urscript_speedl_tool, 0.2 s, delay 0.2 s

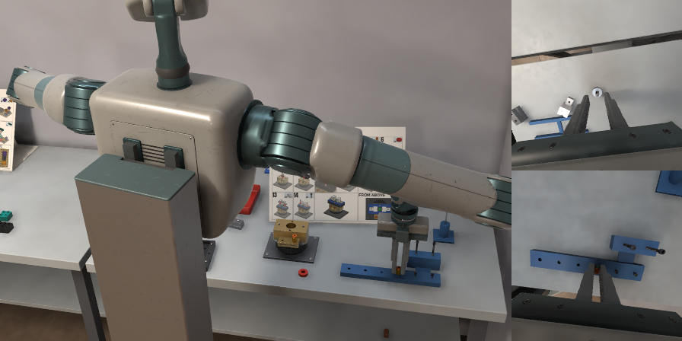R 342 1133 1318, 0 100 0, 98 0 -22, 12. L -390 1105 1688, 0 100 0, 22 0 98, 34. Base. Camera 2019, -2 52 85, 100 4 0

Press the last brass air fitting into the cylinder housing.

speedl(in_tool([0.010, -0.097, -0.086, 0.00, 0.00, 0.00]), a=5) # right
rq_move(254) # right
speedl(in_tool([0.000, 0.000, 0.000, 0.00, 0.00, 0.00]), a=5) # left
rq_move(188) # left
set_base([0.000, 0.000, 0.00])
